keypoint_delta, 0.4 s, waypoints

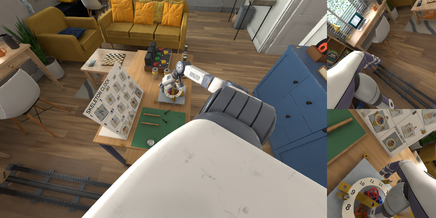R 40 667 644, 14 97 19, -99 13 6, 81, tips 14 -1 124, 23 95 126, 7 95 125, -10 40 66, -21 39 60. L -477 245 113, 0 100 0, 78 0 -62, 96, tips 15 12 123, 21 -106 124, 4 -106 125, -13 -107 122, -28 -104 102. Base. Head -52 55. Camera 767, 0 82 57, 100 0 0

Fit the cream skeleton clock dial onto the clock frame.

R504527505496500500505498500t500500500i500500500m500500500r500500500l500500500 L500500500 B500500500
